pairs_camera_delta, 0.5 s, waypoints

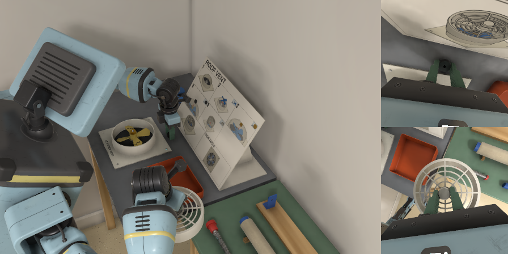R -49 217 1182, 22 43 88, 87 32 -37, 27. L -80 27 1664, 0 76 65, 40 60 -69, 27. Base. Camera 1118, -1 -76 -65

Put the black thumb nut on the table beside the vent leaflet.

R: position x=+0 y=+0 z=+0 grip=-11 | L: position x=+0 y=+0 z=+0 rotation rx=-0.3 ry=-0.1 rz=+0.1 grip=+12 | base forward=+0 left=+0 turn_left=+0.0
